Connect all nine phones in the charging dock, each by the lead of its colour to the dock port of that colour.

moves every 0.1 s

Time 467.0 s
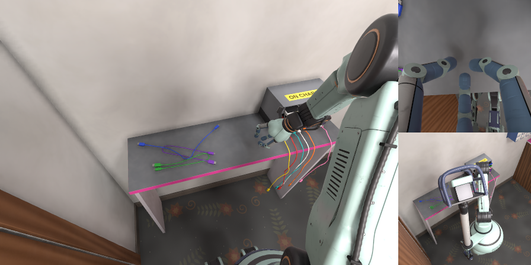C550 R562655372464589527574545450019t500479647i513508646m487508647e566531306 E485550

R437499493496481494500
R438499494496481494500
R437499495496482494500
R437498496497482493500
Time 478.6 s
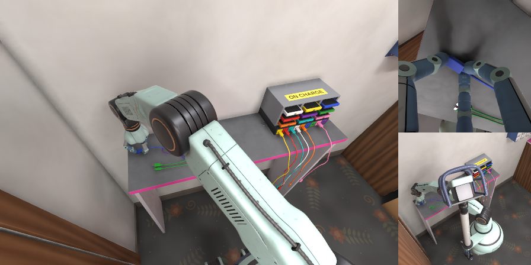C550 R435664365500600500597500525017t500466647i506503645m493504646e491565310 E485550

Rt500511499m518490488
Rt500512496m520489485
Rt500513495
hold
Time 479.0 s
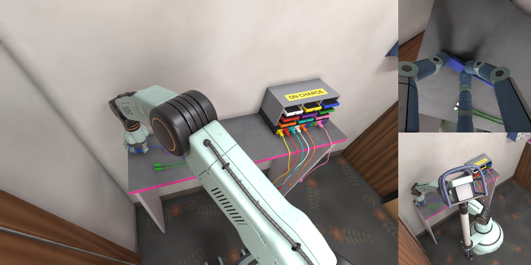C550 R435664365500600500597500525015t500467648i507503646m496504645e491565310 E485550

Rt500502498m502497497
Rt500503498m503495495
Rt500505497m504493493
Rt500507498m508492492
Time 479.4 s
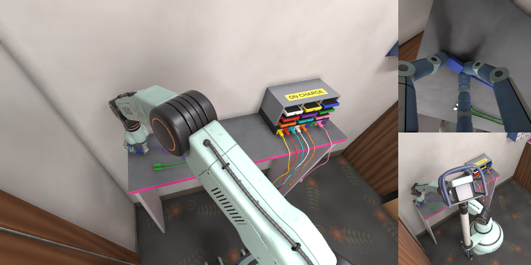C550 R435665365500600500597500525016t500465646i505502645m494503644e491565310 E485550

R499500499t500510498m511491492
R499498499t500513498m512492493
R499496500t500516498m512494494
R499496500t500516497m512495494
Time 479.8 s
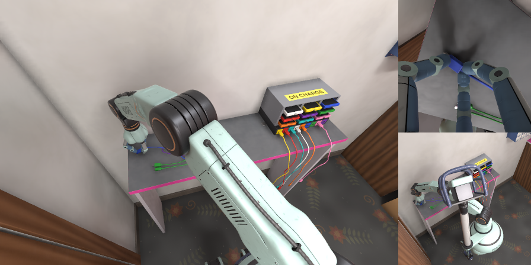C550 R435663365500600500597500525010t500472646i505501645m494502644e491565310 E485550

R499496500t500510498m513495493
R498496500t500505498m508497496
R497495499
R497496499
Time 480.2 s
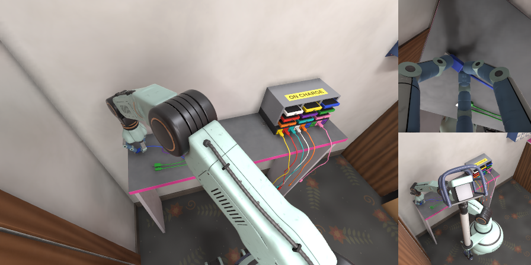C550 R434662364500600500597500525010t500473646i506502645m495503645e491564310 E485550

R498497500
Rt500493500m504498497
Rt500489500m507497496
Rt500486500m509497494
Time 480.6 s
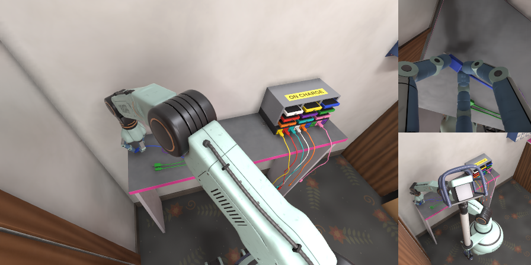C550 R433661364500600500597500525013t500468646i505501645m494501644e491564310 E485550

Rt500490500m512498492
Rt500510501m508499496
Rt500509504m505501498
Rt500508504m504501499
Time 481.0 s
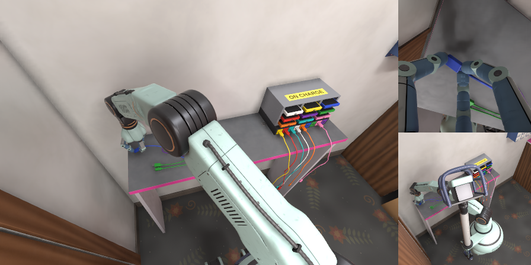C550 R434661364500600500597500525014t500467648i505500644m494501644e491564310 E485550

Rt500508503
Rt500510502m507500497
Rt500513500m511500495
Rt500508500m514500493
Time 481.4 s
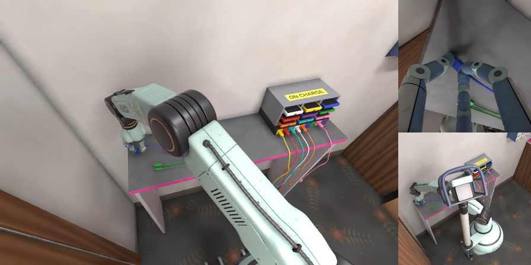C550 R434661364500600500597500525008t500475652i505501645m494502645e491564310 E485550

Rt500504500m517499491
Rt500502500i491496495m513497493
Rt500506498i491496495m506498496
R500500500t500506498m504498497
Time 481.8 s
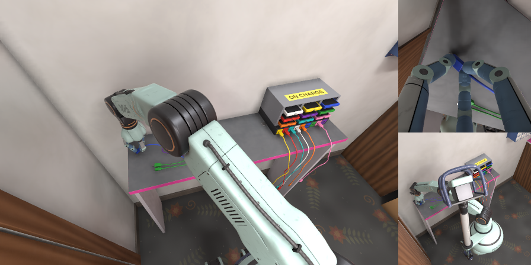C550 R434661364500600500597500525008t500476653i506502645m495503645e491564310 E485550

Rm503498498
Rt500504499m507496496
Ri492495495m510494493
R500499500t500503499m513493491
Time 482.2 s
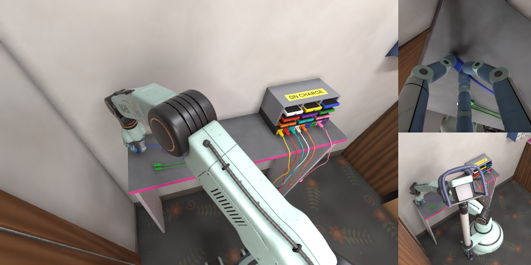C550 R433661364500600500597500525007t500477652i505502645m494503645e491564310 E485550

R499498500i492496495m514492490
R498497500m515493490
R499497499
hold
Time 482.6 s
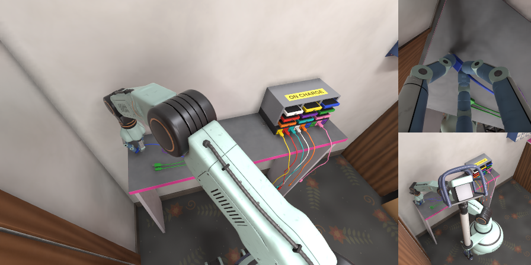C550 R433660364500600500597500525007t500476652i506501645m495502644e491564309 E485550

hold
hold
Rt500520491m505499497
Rt500525489m508498496
Rt500527487m511496494
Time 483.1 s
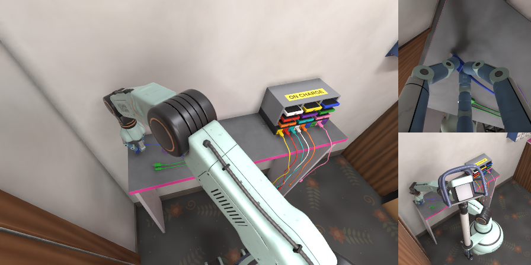C550 R433660364500600500597500525003t500486648i505504646m494505645e491564309 E485550

Rt500525485m514492491
Rt500523484m512489490
Rt500517487m510485490
hold
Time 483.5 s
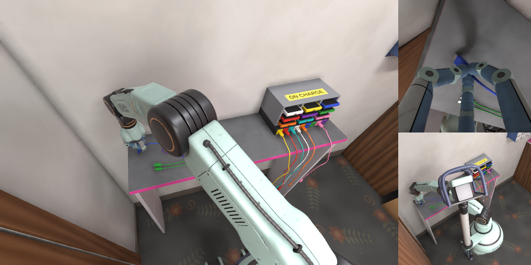C550 R433660364500600500597500525000t500499641i506509647m495509646e491564309 E485550

hold
hold
R503486500501500501500
R508472500
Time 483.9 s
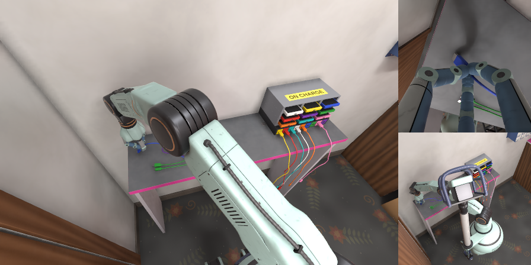C550 R434657364500600500597500525000t500498641i506509647m495509646e492562308 E485550

R514461500502500500500
R518458499502500500500
R521456500502500501500
R523457501503500501500
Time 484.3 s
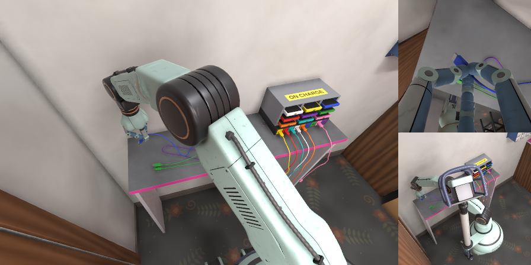C550 R441640364499600504597501525000t500498641i506508647m495509646e499547304 E485550

R525458503503500500500
R528460505503500500500
R530462507503500500500
R531464508503500500500
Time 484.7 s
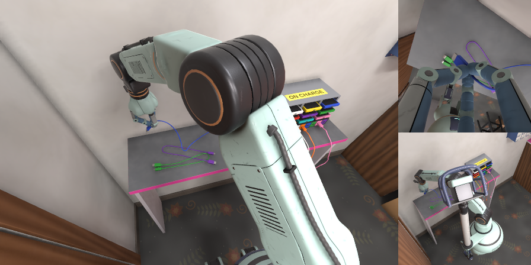C550 R453622366498600509597500525000t500498641i506508647m495509646e510535299 E485550

R532465509503500501500
R533466509504500501500
R534467510504500500500
R534467511503500500500
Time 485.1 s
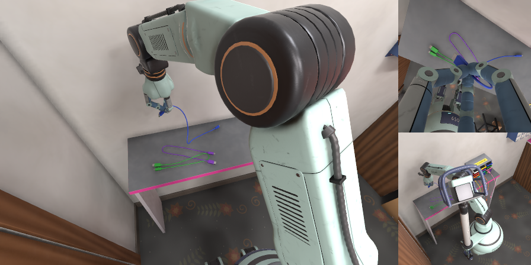C550 R468607370496599515597500525000t500498641i506508647m495509646e520526293 E485550

R535467512503500500500
R535468511504500501500
R535468511504500501500
R535467511504500501500
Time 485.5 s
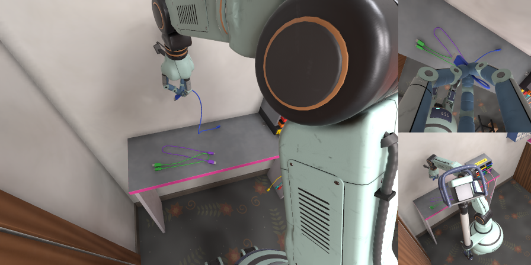C550 R483592376494598520597501525000t500498641i506508647m495509646e529520288 E485550

R535468511504500500500
R535468512503500500500
R535468511503500500500
R535468511503500501500
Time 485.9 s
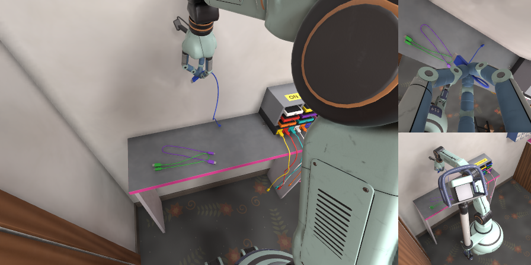C550 R499578380493597525597500525000t500498641i506508647m495509646e535517285 E485550

R533466511503500501500
R530464510503500500500
R523460508
R515457506502500500500
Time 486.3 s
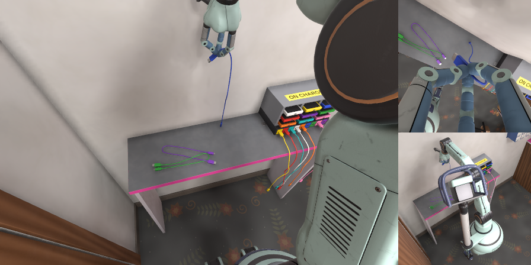C550 R512562385492595529597500525000t500498641i506508647m495509646e539517284 E485550

R507459503
R502465501
R500480500
R500494500
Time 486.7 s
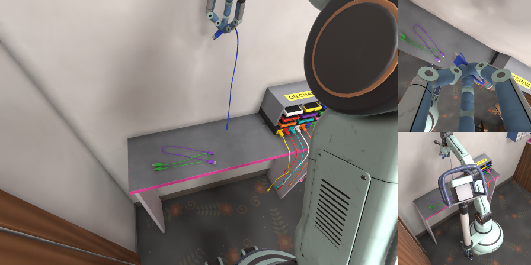C550 R514547385492595530597500525000t500498641i506509647m495509646e539518288 E485550

hold
hold
hold
hold
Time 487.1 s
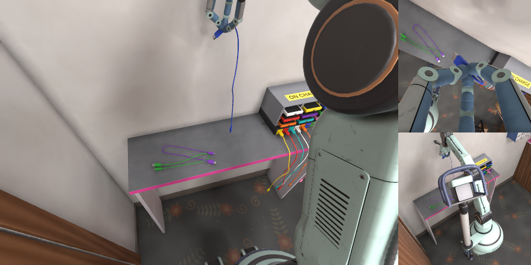C550 R514547385492595530597500525000t500498641i506509647m495509646e539518288 E485550

hold
hold
hold
hold
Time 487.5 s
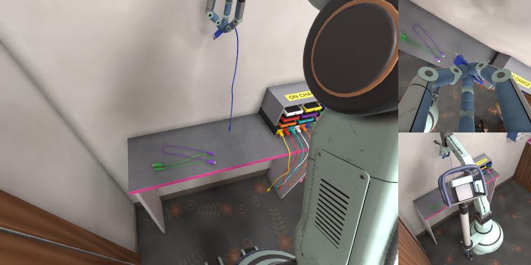C550 R514547385492595530597500525000t500498641i506509647m495509646e539518288 E485550

hold
hold
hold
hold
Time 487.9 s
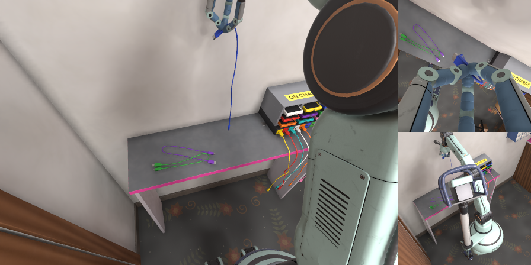C550 R514547385492595530597500525000t500498641i506509647m495509646e539518288 E485550

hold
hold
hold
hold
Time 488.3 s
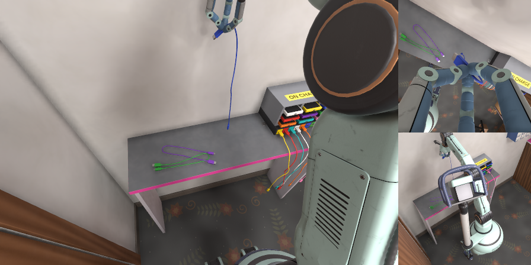C550 R514547385492595530597500525000t500498641i506509647m495509646e539518288 E485550

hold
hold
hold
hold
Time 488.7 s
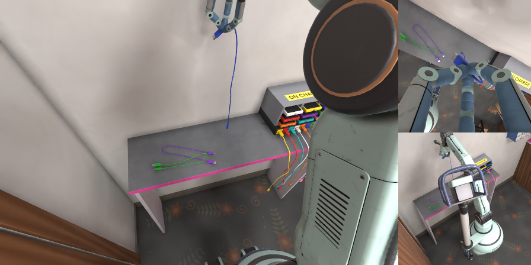C550 R514547385492595530597500525000t500498641i506509647m495509646e539518288 E485550

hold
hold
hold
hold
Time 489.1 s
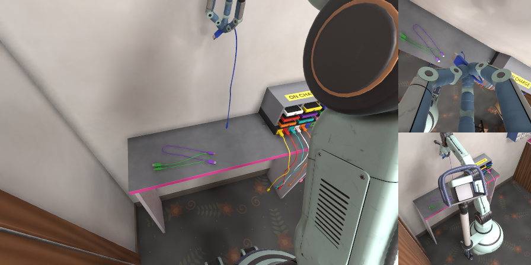C550 R514547385492595530597500525000t500498641i506509647m495509646e539518288 E485550

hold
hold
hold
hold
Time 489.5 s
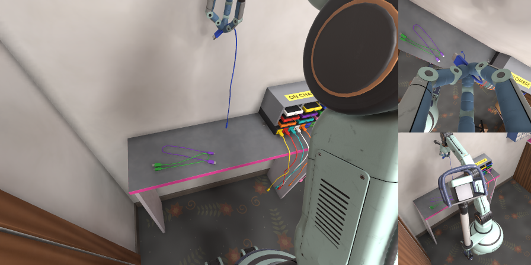C550 R514547385492595530597500525000t500498641i506509647m495509646e539518288 E485550

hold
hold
R509495503500501500500
R520491505499503501500
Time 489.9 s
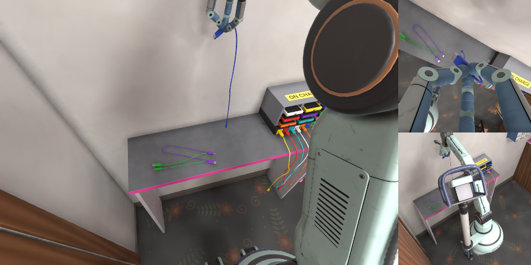C550 R515546386492595530597500524000t500498641i506509647m495509646e539519289 E485550

R534493506498504502500
R545496504498505503500
R552498496498507503500
R556499488498508504500
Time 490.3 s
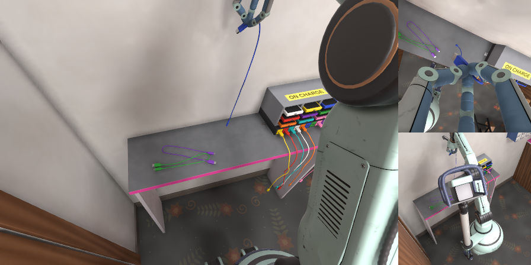C550 R534544386491596528599505516000t500498641i506509647m495509646e545519289 E485550

R557499484498509504500
R558499482498509504500
R557499481498510505500
R557499479498510505500
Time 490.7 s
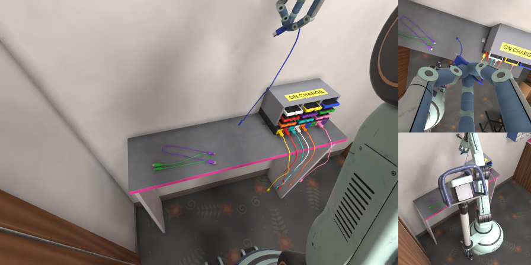C550 R558544379487595527599513503000t500498641i506509647m495509646e552515283 E485550

R556499478498510505500
R556500478498511505500
R555500479498511505500
R555501480498511506500
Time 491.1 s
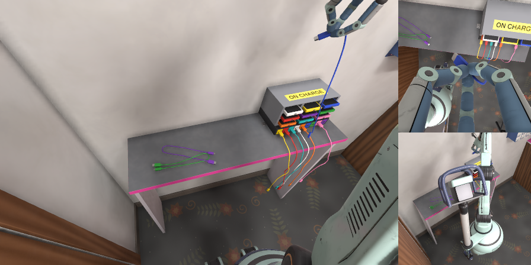C550 R583544370483595527597521487000t500498641i506509647m495509646e558515280 E485550

R556502480499512506500
R557503480499512506500
R557504482499512506500
R557507484500512507500
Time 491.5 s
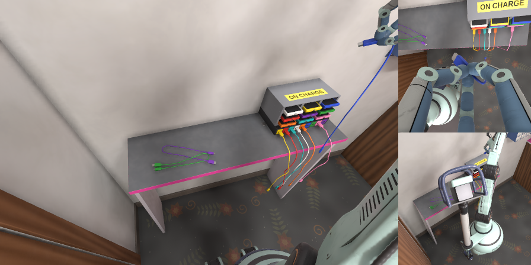C550 R607545361478593529590531470000t500498641i506509647m495509646e569517281 E485550

R557510486500512507500
R557513488500512506500
R552522492501512506500
R546533495502513506500
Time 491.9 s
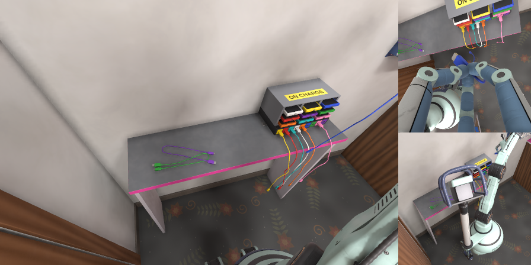C550 R631551356474590534580540455000t500498641i506509647m495509646e584523284 E485550

R535544497502513506500
R523552498502512506500
R512557498502512506500
R504558498503512506500
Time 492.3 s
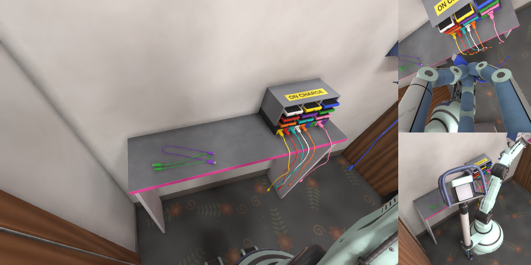C550 R643573356472586542565549442000t500498641i506509647m495509646e588524282 E485550

R500559499503512505500
R499559500503512505500
R499559501504512505500
R499559501504512504500
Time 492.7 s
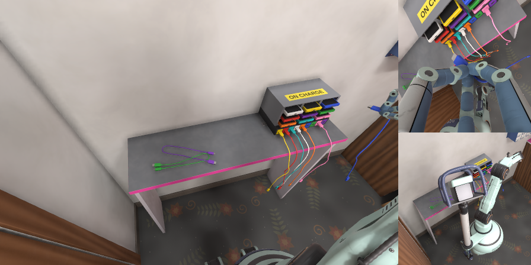C550 R643599356473581552549558435000t500498641i506509647m495509646e589524282 E485550

R498559501503511504500
R498558503503510504500
R498559505504510504500
R497559507504510504500
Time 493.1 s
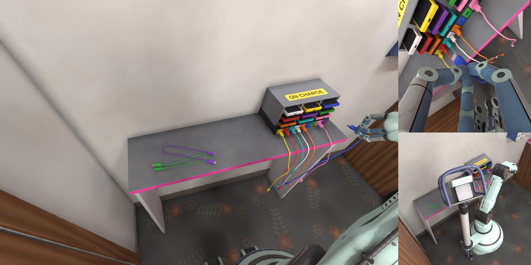C550 R643625358476576561534565432000t500498641i506509647m495509646e594530286 E485550

R495556512504509503500
R493553519504509502500
R492548529503509502500
R490541537503508502500
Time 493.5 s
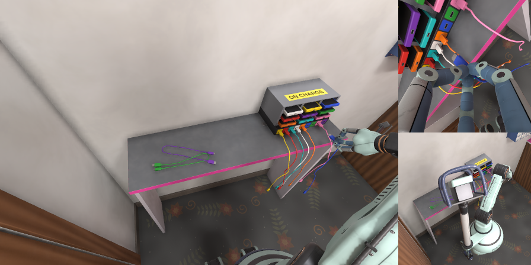C550 R641649367481571567522570432000t500498641i506509647m494509646e601541295 E485550

R489531541503506501500
R489522540503505501500
R491514534
R493508526
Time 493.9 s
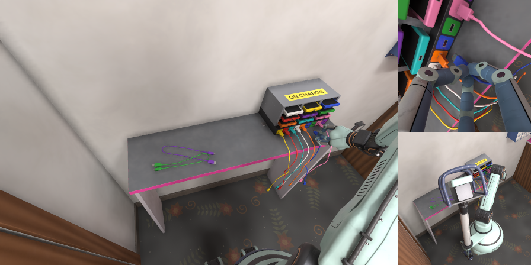C550 R636660383485569571515573433000t500498641i506509647m494509646e601550305 E485550

R496503515
hold
hold
hold
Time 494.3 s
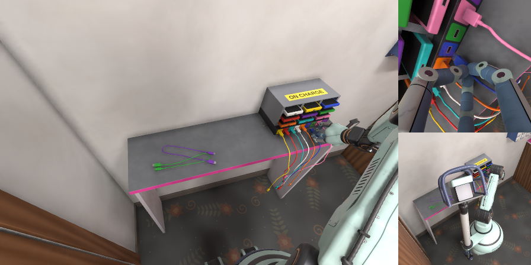C550 R635661387485569571515573433000t500498641i506509647m494509646e600552307 E485550

hold
hold
hold
hold
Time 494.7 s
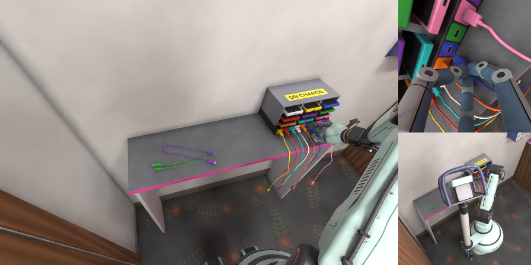C550 R635660387485569571515573433000t500498641i506509647m494509646e600552307 E485550

hold
hold
hold
hold
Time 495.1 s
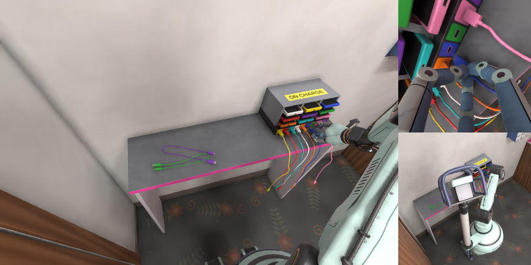C550 R635660387485568571515573433000t500498641i506509647m494509646e600552307 E485550

hold
hold
hold
Rt500491506
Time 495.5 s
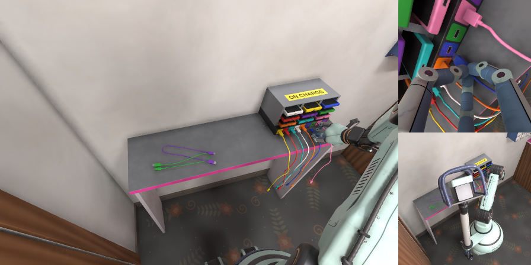C550 R635660387485568571515573433000t500498641i506509647m494509646e600552307 E485550

Rt500486508i492490494
Rt500484508
Rt500486506m512488489
Rt500494503i493495495
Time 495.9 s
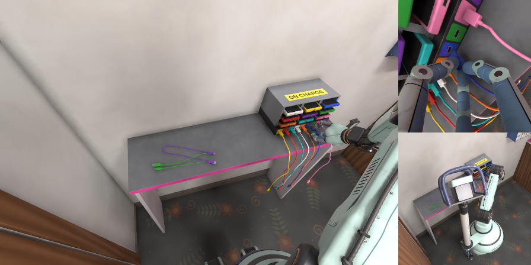C550 R635660387485568571515573433005t500480650i505502645m493500644e600552307 E485550

R500501501t500507499i493495495m511492491
R500503502501497499500t500520493i493495495m511492491
R500505503501494498500t500514494
R500504503501496498500t500520491i493494495
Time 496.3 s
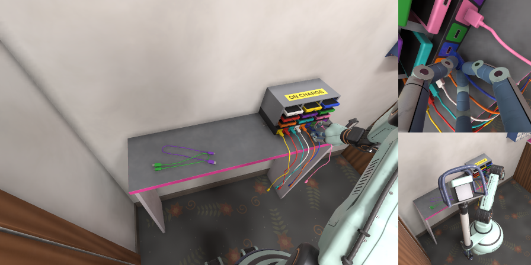C550 R635662388483568571519573435005t500481651i505502644m493501644e601554308 E485550

R499502503t500523488
Rt500526486
Rt500526485i493492494
Rt500525484i493490494
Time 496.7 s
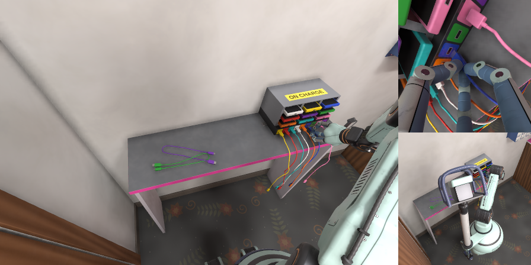C550 R635662389483568571521573435001t500489647i504505645m493504645e601554308 E485550

Rt500524484m510487490
hold
hold
Rt500494505i493488493
